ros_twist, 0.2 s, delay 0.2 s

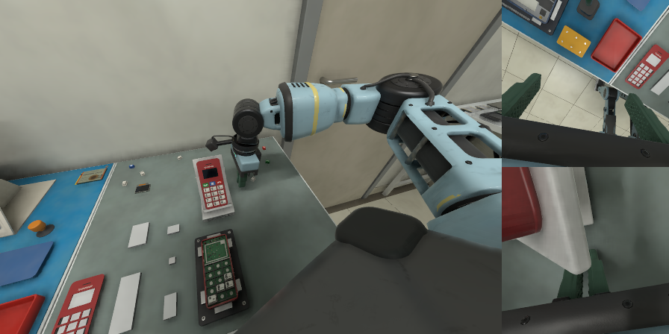R 518 -223 18, 3 12 -99, 96 -29 0, 8. L 417 365 213, 0 0 -100, 0 -100 0, 110. Base. Head -35 43. Camera 214 -47 406, 60 -42 -68, -57 -82 0

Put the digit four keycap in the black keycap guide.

right_twist: {linear: {x: -0.020, y: -0.014, z: 0.043}, angular: {x: 0.00, y: 0.00, z: 0.17}}
right_gripper: {position: 0.006}
left_twist: {linear: {x: 0.000, y: 0.000, z: 0.000}, angular: {x: 0.00, y: 0.00, z: 0.00}}
left_gripper: {position: 0.110}
cmd_vel: {linear: {x: 0.000, y: 0.000}, angular: {z: 0.00}}
head: {pan: 0.00, tilt: 0.00}
